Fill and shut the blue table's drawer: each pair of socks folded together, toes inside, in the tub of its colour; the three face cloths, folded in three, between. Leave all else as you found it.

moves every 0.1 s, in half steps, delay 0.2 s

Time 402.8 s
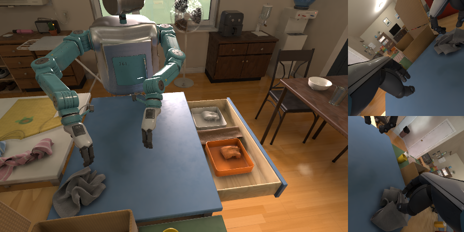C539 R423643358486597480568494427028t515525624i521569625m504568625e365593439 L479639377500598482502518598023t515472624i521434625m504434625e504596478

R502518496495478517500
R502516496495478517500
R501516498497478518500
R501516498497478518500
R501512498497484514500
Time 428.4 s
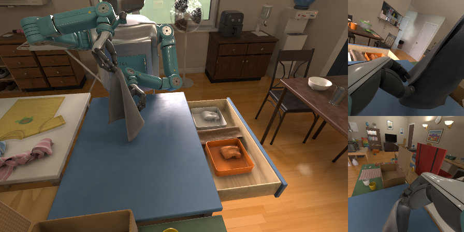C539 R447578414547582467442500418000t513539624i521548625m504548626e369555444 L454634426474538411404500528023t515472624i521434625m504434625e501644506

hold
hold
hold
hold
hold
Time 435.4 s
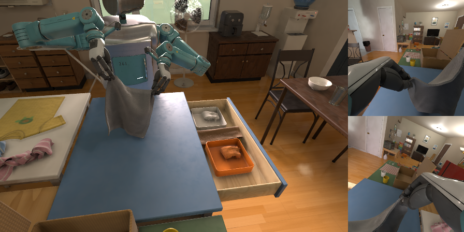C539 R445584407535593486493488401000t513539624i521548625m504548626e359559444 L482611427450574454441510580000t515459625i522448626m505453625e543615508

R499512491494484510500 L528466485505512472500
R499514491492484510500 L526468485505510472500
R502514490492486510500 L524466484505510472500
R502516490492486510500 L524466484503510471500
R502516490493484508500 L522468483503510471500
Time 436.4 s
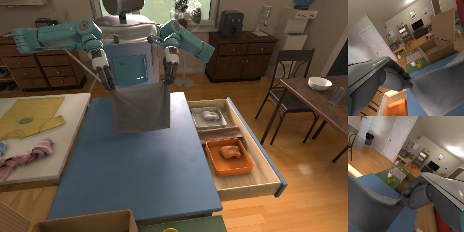C539 R445591401522596482525477406000t513539624i521548625m504548626e356563443 L497594419485595471468523592000t515459625i522448626m505453625e543592499

hold
hold
hold
hold
hold
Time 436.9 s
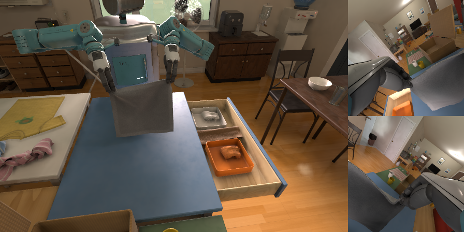C539 R445592401520596481528476407000t513539624i521548625m504548626e356564443 L498592418490596472472524593000t515459625i522448626m505453625e542590498

hold
hold
hold
hold
hold
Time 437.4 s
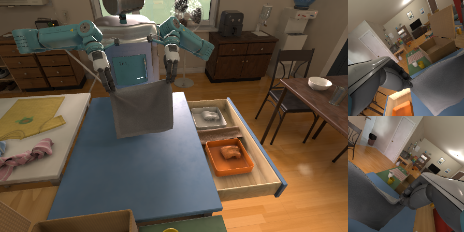C539 R445592401520596481528476407000t513539624i521548625m504548626e356564443 L498592418490596472471524593000t515459625i522448626m505453625e542590498

hold
hold
R500500500500498500500
hold
hold
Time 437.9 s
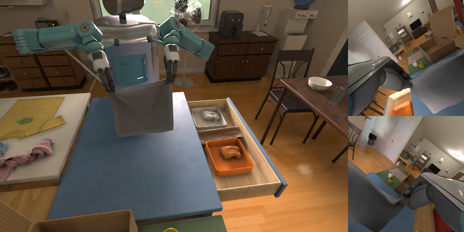C539 R445592401520596481528476407000t513539624i521548625m504548626e356564443 L498592418490596472471524593000t515459625i522448626m505453625e542590498

hold
hold
hold
hold
hold
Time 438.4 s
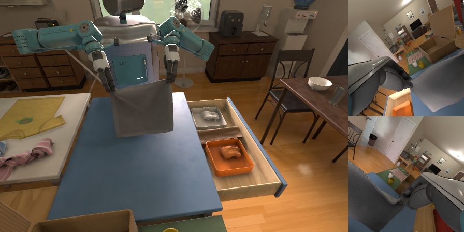C539 R445592401520596481528476407000t513539624i521548625m504548626e356564443 L498592418490596472471524593000t515459625i522448626m505453625e542590498

hold
hold
hold
hold
hold
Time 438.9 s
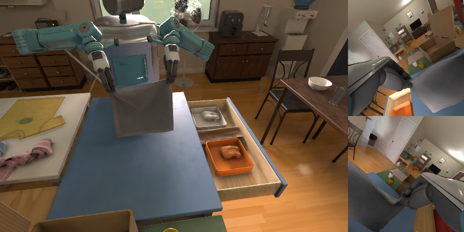C539 R445592401520596481528476407000t513539624i521548625m504548626e356564443 L498592418490596472471524593000t515459625i522448626m505453625e542590498

hold
hold
hold
hold
B500501500
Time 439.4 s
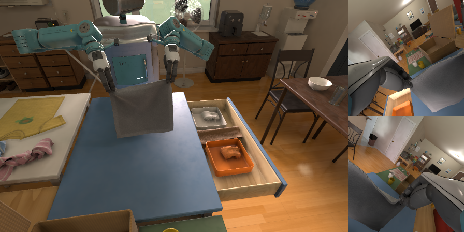C539 R445592401520596481528476407000t513539624i521548625m504548626e356564443 L498592418490596472471524593000t515459625i522448626m505453625e542590498

B497507498
B494519495
B490532493
B486542491
B483550488
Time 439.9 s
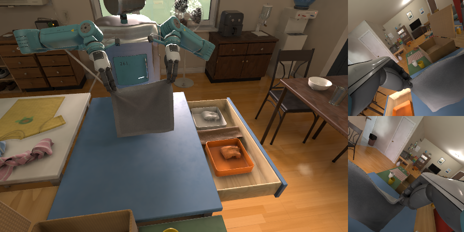C539 R447593402520596481528476407000t513539624i521548625m504548626e359564445 L500593419490596472472524593000t515459625i522448626m505453625e545590499

L499498502500502500500 B482555486
B482558486
B482557487
B482554488
B484548489
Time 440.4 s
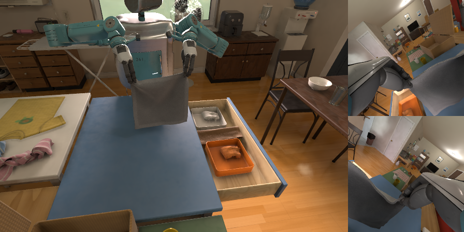C539 R464592419519596480523476406000t513539624i521548625m504548626e378564466 L518592434489596473477524594000t515459625i522448626m505453625e566590511

B487539490
L499502497 B491529493
B495517496
B498507498
B500507499
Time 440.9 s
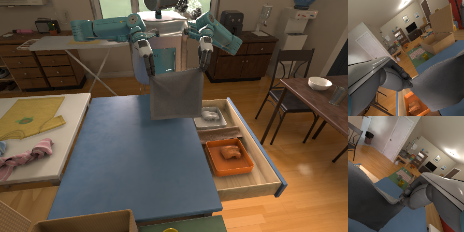C539 R481592433518596479520476405000t513539624i521548625m504548626e396564483 L535592445487596473481524595000t515459625i522448626m505453625e586590520

B501518498
B501531496
B501543494
B501552493
B501558492
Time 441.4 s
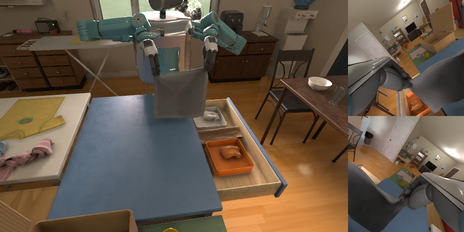C539 R487592435518596479519476405000t513539624i521548625m504548626e403564486 L541592447488596473482524595000t515459625i522448626m505453625e594590521

B502561492
B502562492
B501561491
B501558492
B501552493
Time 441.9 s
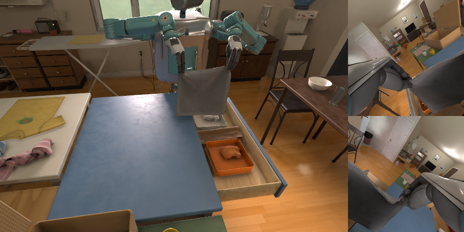C539 R515592441518596479516476404000t513539624i521548625m504548626e432564494 L569592451487596474485524596000t515459625i522448626m505453625e623590524

B501544494
B501535495
B501524497
B501511498
hold
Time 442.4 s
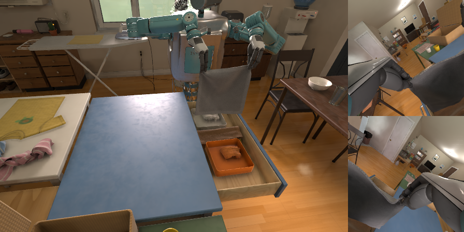C539 R538592445517596478513476404000t513539624i521548625m504548626e456564501 L593592454486596474487524596000t515459625i522448626m505453625e649590525

hold
hold
hold
hold
hold
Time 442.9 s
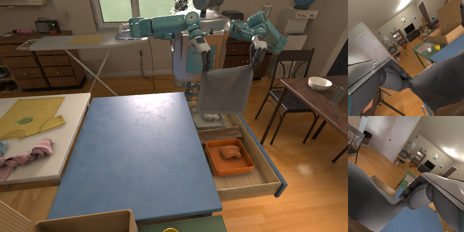C539 R539592445517596478513476404000t513539624i521548625m504548626e458564501 L594592454486596474488524596000t515459625i522448626m505453625e651590525

hold
hold
hold
hold
hold
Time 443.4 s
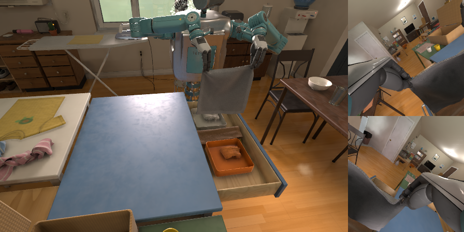C539 R540592445517596478513476404000t513539624i521548625m504548626e459564501 L595592454486596474488524596000t515459625i522448626m505453625e651590525

hold
hold
hold
hold
hold
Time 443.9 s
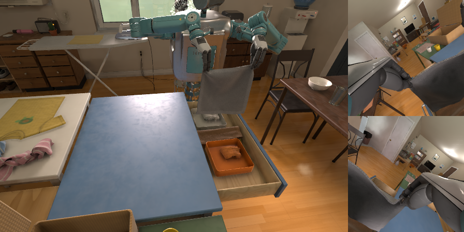C539 R540592445517596478513476404000t513539624i521548625m504548626e459564501 L595592454486596474488524596000t515459625i522448626m505453625e651590525

hold
hold
hold
R500504500 L499504502
R499510502498500499500 L498510504498500499500
R497518503496500500500 L498518506496500498500
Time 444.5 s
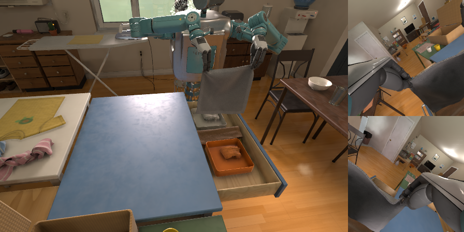C539 R540592445517596478513476404000t513539624i521548625m504548626e459564501 L595592454486596474488524596000t515459625i522448626m505453625e651590525

R495524502494500500500 L499524508494498498500
R496530505494500500500 L499528508493498497500
R496530505494500500500 L499530508493500495500
R496530505494500500500 L497530507495500496500
R497530503494498498500 L497530507494498498500
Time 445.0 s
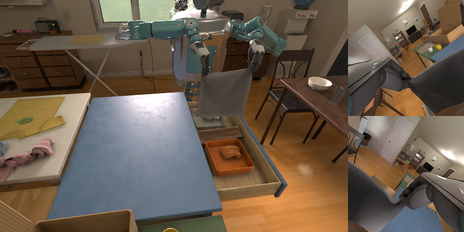C539 R539598446517595474513472405000t513539624i521548625m504548626e457567501 L594598455488594469487529595000t515459625i522448626m505453625e653594527

R497530503492498499500 L497530507494498498500
R498530504494500500500 L500528506494498498500
R498530504 L500530506497500497500
R497530501498500499500 L498530506497500497500
R497530501e493510501 L498530506
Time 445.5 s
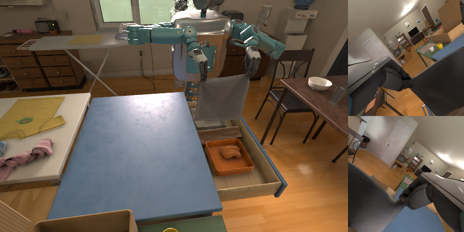C539 R538606447518593469513466407000t513539624i521548625m504548626e454572501 L594606457491593465487534593000t515459625i522448626m505453625e654599529

R498530504498500499500 L498528504
R498528504 L500530504499500497500
R499530502498500499500 L498530504
R499530502 L498530504499498497500
R499530502497500501500 L498530504e504508506
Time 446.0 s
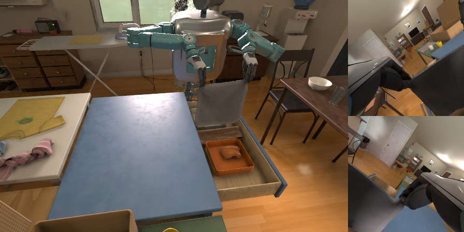C539 R538614447519593467513465407000t513539624i521548625m504548626e453576501 L594614458493593463487536593000t515459625i522448626m505453625e655604531

R499530502 L498530504498500499500
R499528502498500499500 L498528504496500498500
R499522502 L499522502
R497514501 L500512500
L500506500
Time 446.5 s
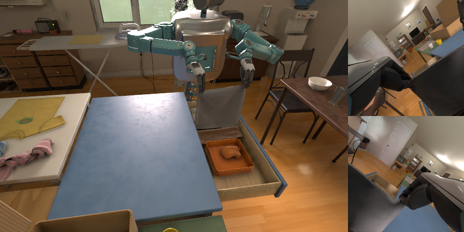C539 R538622448519592466513463408000t513539624i521548625m504548626e453581501 L593622459494592462487538592000t515459625i522448626m505453625e656607533

hold
hold
R500500500
hold
hold
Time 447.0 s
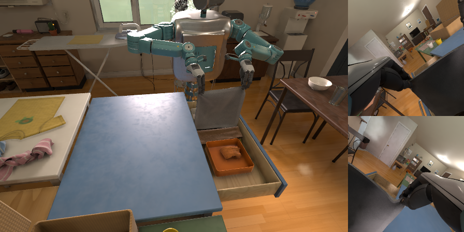C539 R537623448519592466513463408000t513539624i521548625m504548626e453582501 L593623459495592462487537592000t515459625i522448626m505453625e656608534

hold
hold
hold
hold
hold
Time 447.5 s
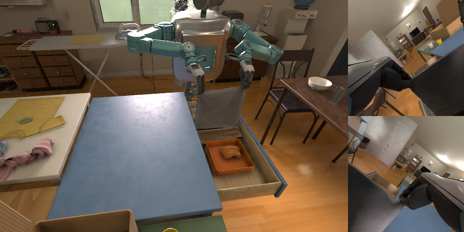C539 R537623448519592466513463408000t513539624i521548625m504548626e453582501 L593623459494592462487537592000t515459625i522448626m505453625e656608534

hold
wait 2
R501502498 L501502498501500498500
R502504496501500503500 L500504494503500499500
R501508492503502503500 L501508487504500500500
R502510486503502503500 L500510483504500502500
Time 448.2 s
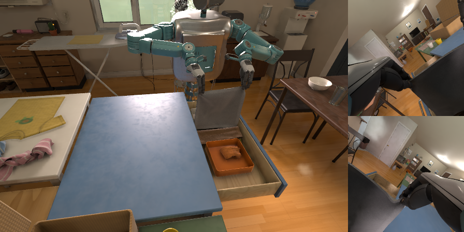C539 R538623448519592466513463408000t513539624i521548625m504548626e453582501 L593623459495592462487537592000t515459625i522448626m505453625e655608533

R502512484504500502500e510496496 L502512479504500502500
R503512482506500502500 L504512480506500500500
R504510480 L504512480
R504510480504500500500 L502510479504502502500
R504512480504500500500 L502512479504502502500
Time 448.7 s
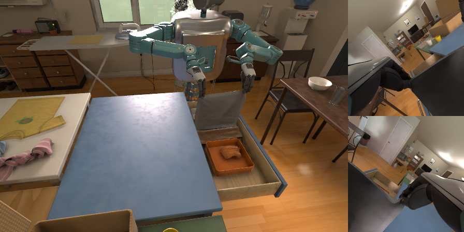C539 R538626444516594469513467407000t513539624i521548625m504548626e455582500 L594626454495594466486533594000t515459625i522448626m505453625e654608532

R502512479506500500500 L504510480504500500500
R502512479506500500500 L504512480506500500500
R502512479506500500500 L504512480506500500500
R504512480506500502500 L502512479506500500500
R504512480506500502500 L502512479506500500500
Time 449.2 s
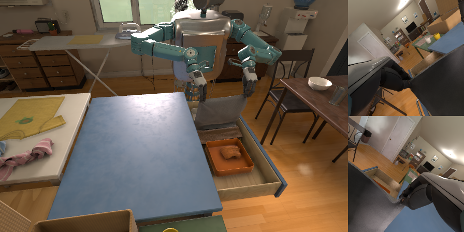C539 R539629438516595474513472405000t513539624i521548625m504548626e458583498 L595629449493595471487528595000t515459625i522448626m505453625e652608530

R504514480506500500500 L504514480506500502500
R504514480504500500500 L504514480506500502500
R504512480504500500500 L504514480506500500500
R502512479506500500500 L504512480504500500500
R501514481506500502500e517496494 L504512480504500500500
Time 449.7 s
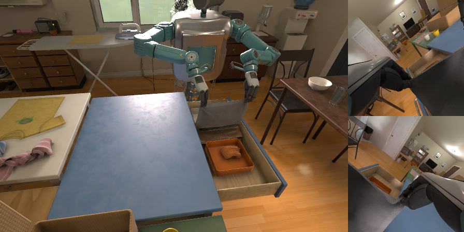C539 R540633433515597479514477404000t513539624i521548625m504548626e462584497 L595633444492597477486522597000t515459625i522448626m505453625e649608528

R503514482506500502500 L501514481506500500500
R503514482506500500500 L503514482506500500500
R503516482506500500500 L503516482506500502500
R501516481 L502516484506500502500
R502516484504500502500 L502518484506500500500
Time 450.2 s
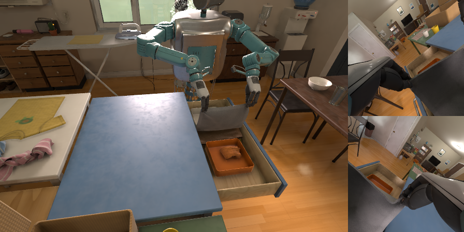C539 R540637428515598485514483402000t513539624i521548625m504548626e466584496 L596637439492598482486517598000t515459625i522448626m505453625e645608526

R502518486506500500500 L502518484504500500500
R502518486506500500500 L502518486504500500500
R502518486506500500500 L503520488506500500500
R503518488506500502500 L501518487506500502500
R502516490504500502500 L502514490504500502500
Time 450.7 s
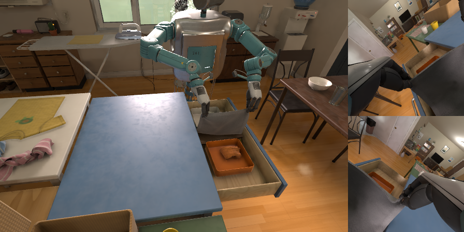C539 R541641424514599490514488402000t513539624i521548625m504548626e470586494 L597642435492599487486512598000t515459625i522448626m505453625e641608524

R500510494502500501500 L502510494
hold
R500500500
hold
hold
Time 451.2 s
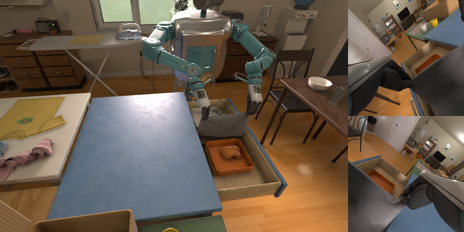C539 R541644422513599493514491401000t513539624i521548625m504548626e473588494 L597644433491599489486509599000t515459625i522448626m505453625e639608523

L500500500502500501500
hold
hold
hold
hold
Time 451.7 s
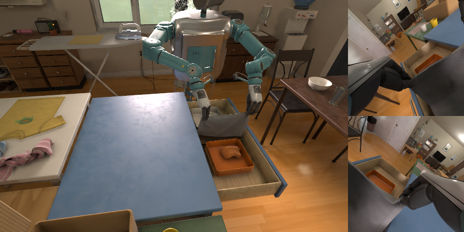C539 R541644422513599493514491401000t513539624i521548625m504548626e473588494 L597644433490599490486509599000t515459625i522448626m505453625e639608522

hold
R499502502 L499500502e504494500
R499502508 L498502506
R498506516 L497506512499500497500
R497508523 L497510518
R497510524497500501500 L498512521499500497500
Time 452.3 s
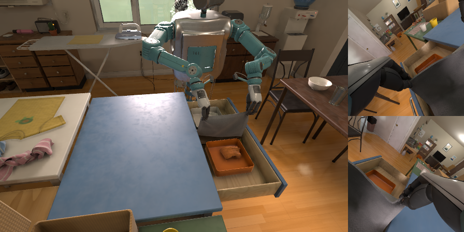C539 R541645424513599493514491401000t513539624i521548625m504548626e472588494 L597645434491599490486509599000t515459625i522448626m505453625e640608522

R497510524e486496503 L499514519498500499500
R497512524499502502500 L497514518498500499500
R498512525499500502500 L497512518498500499500
R497514523497500501500 L497514518499500497500
R497514523 L497514518499500497500
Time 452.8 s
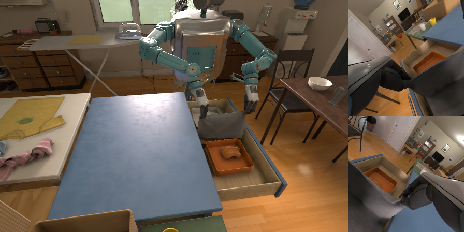C539 R540647430512599491514489402000t513539624i521548625m504548626e469588495 L596648439492599488486511598000t515459625i522448626m505453625e642611525

R497514523499500502500 L497514518
R498514521499500502500 L497516518498500499500
R496514520497500501500 L497516518
R496514520 L498516516499500497500
R496516520499500502500 L498516516
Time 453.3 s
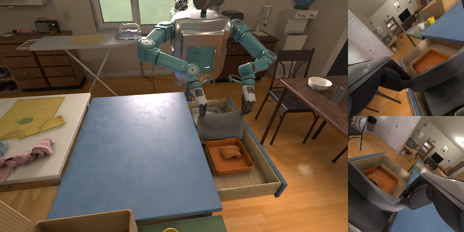C539 R540651436511599489514487402000t513539624i521548625m504548626e466590496 L595652444494599486486513598000t515459625i522448626m505453625e645614528

R499516519499500502500 L498516516
R500516517 L498518516498500499500
R498516516499500502500 L498518516
R498518516 L498518516501500498500
R498518516e497504501 L497518514
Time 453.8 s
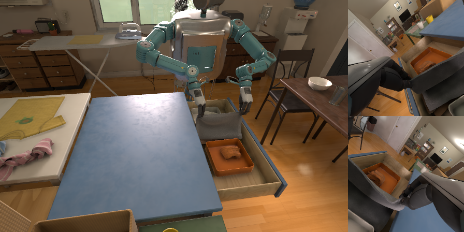C539 R539655441510599488514486402000t513539624i521548625m504548626e464593497 L595657448495599485486514598000t515459625i522448626m505453625e646617531

R498520516499500502500 L497522514
R498520516 L498522514e506504507
R498520516 L498520514
R497520514501502503500 L498520514
R497522514 L498522514501500498500
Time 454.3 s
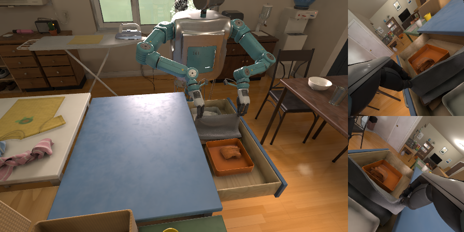C539 R538660445509599487515486402000t513539624i521548625m504548626e463595497 L594662452496599486486514598000t515459625i522448626m505453625e647619533

R500522515 L498524514
R498524514499500502500 L497524514
R497524512 L497522512
R499518508 L499518508
R500510504 L500512506
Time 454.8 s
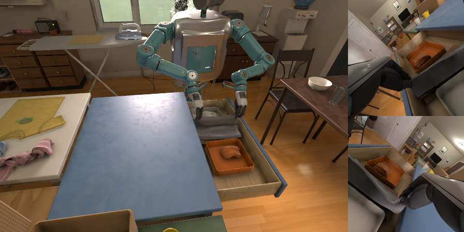C539 R538666449507599487514486402000t513539624i521548625m504548626e463598498 L594668456496599486486514598000t515459625i522448626m505453625e648622535

hold
R499502502
hold
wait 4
R500500496502500501500 L500500496503500499500
R501500492504500502500 L501500492504500500500
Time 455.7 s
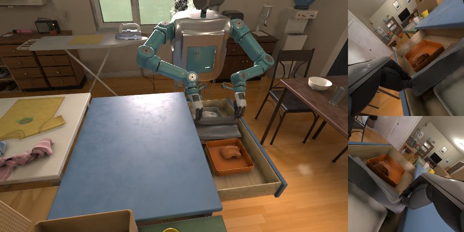C539 R538668450507599487514486402000t513539624i521548625m504548626e463600498 L593670457496599486486514598000t515459625i522448626m505453625e648623536

R502502484507500503500 L502500484509500499500
R505502478512500503500e519484490 L505502478513500501500
R505502476514500503500 L503502476513500501500
R503502476514500503500 L503504476513500501500
R503506476514500503500 L503504476514500502500
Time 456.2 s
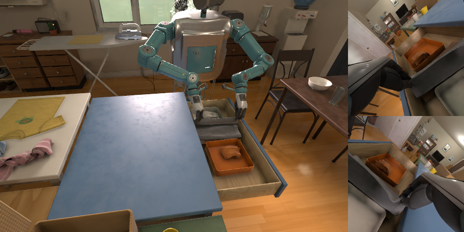C539 R538669447506600493514492401000t513539624i521548625m504548626e466598497 L594670454497600492486508599000t515459625i522448626m505453625e645622533

R503506476514500503500 L503506477514500502500
R505506478514500503500 L502506479513500499500
R504506480514500503500 L502506479513500499500
R503510482512500503500 L502508479513500499500
R503512482511500505500 L502510479513500501500
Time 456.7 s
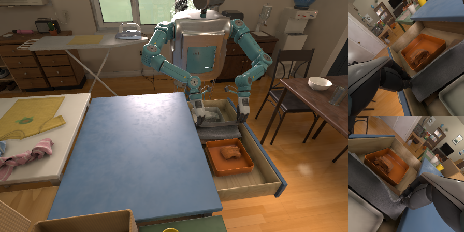C539 R539670441502600505514505401000t513539624i521548625m504548626e472597495 L595672448496600505486495599000t515458625i522448626m505453625e640619528

R503514482513500505500 L503514482513500501500
R505516483513500505500 L503514482513500499500
R505518483511500505500 L502518484513500499500
R502518484511500505500 L502518486512502498500t506460477
R503514488507500503500 L503514488509502499500
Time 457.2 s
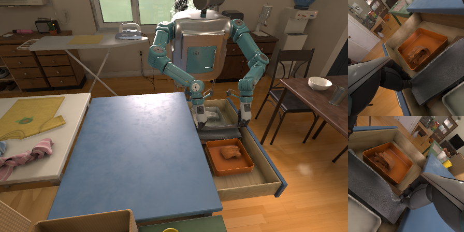C539 R540673437499598517514517403000t513539624i521548625m504548626e481598494 L595675443496598517486482597000t515458625i522448626m505453625e631616522

R502508494504500502500 L500508494504500500500
R501504498
hold
hold
hold
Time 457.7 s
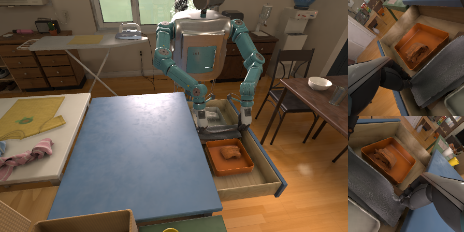C539 R540677434496597523513524404000t513539624i521548625m504548626e487601494 L595678441497597524486476596000t515458625i522448626m505453625e624615519

R500500500502500501500
Rt507538479i496476486 L501500498i496528485m500512493
R501502498t505528487i498485492m501493495 L501502498t504471485i498519490m500505495
R501504498t503507496i499503499m500507499 L499504497t501494496i499501498m499492499
Rt502491500i500516501m500517501 Lt500511499i500486500m499483501
Rt502487501i500519501m500515500 Lt500516500i500486499m499483501
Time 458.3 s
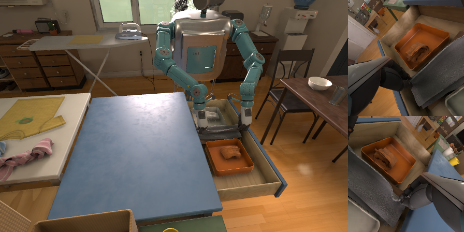C539 R540677434496597524513524404000t513539624i521548625m504548626e488601494 L596678441497597524486476596000t515458625i522448626m505453625e624615519

Rt502485502i500514500m501513500 Lt500517501m500486501
Rt500493501i500505500m500504500 Lt500507501i500497500m500495501
Rt500499500i500499500 Li500501500m500500501
Lt500498500m500502500
Rm500499500
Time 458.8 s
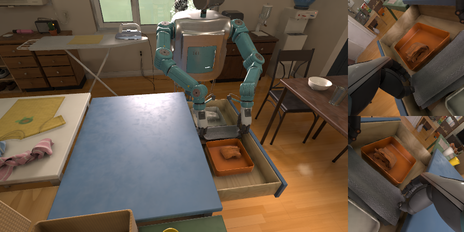C539 R540677434496597524513524404025t515527625i521568626m504567625e488601494 L596678441497597524486476596026t515473624i521433625m504433625e623615519

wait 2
R501498498 L501498498
R500496496498500499500 L502494494
R503488493496500498500 L501486492498500499500
R504482491496500498500e499484497 L499480491496500500500
R503476493496500498500 L499474493496500500500
